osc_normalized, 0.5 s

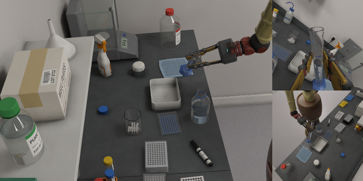R 447 -398 223, 96 -4 -27, 14 -77 62, 30. Camera 629 787 1132, 4 -75 -66, -100 2 -8

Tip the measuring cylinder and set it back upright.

[-0.016, 0.095, -0.168, -0.510, -0.116, -0.078, 0.63]
